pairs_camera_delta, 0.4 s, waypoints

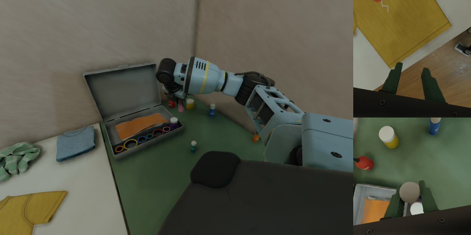R 23 -72 653, 28 47 84, 80 37 -48, 27. L -409 340 70, -16 70 69, 94 33 -11, 37. Base. Head -53 37. Camera 1260, 0 -80 -60

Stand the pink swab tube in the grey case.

R: position x=-64 y=+34 z=-46 rotation rx=-0.4 ry=-0.3 rz=+0.3 grip=-27 | L: position x=+0 y=+0 z=+0 | base forward=+0 left=+0 turn_left=+0.0 | head pan=+0.1 tilt=+0.0
